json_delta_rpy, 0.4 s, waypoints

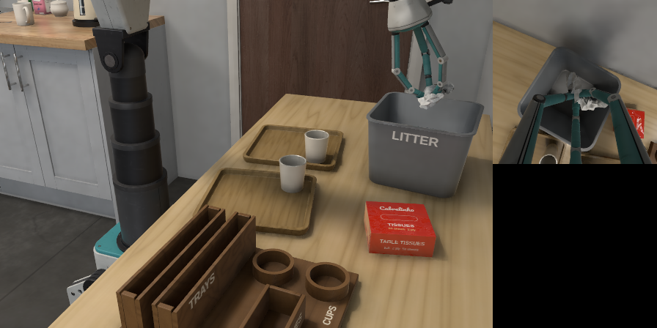R 784 -74 189, 37 6 -93, -11 -99 -11, 1, tips 0 -1 200, 9 7 200, -6 6 200. Base. Camera 778 -1090 497, -33 84 -44, 93 36 -1

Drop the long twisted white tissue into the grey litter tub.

{"arm": {"position": {"x": 1.3, "y": 1.5, "z": -7.7}, "grip": 0.09, "thumb": {"thumb_x": 0.0, "thumb_y": 16.8, "thumb_z": -7.2}, "index": {"index_x": -20.0, "index_y": -13.2, "index_z": -8.7}, "middle": {"middle_x": 18.8, "middle_y": -13.7, "middle_z": -9.3}}, "base": {"forward": 0.0, "left": -0.6, "turn_left": 0.0}}
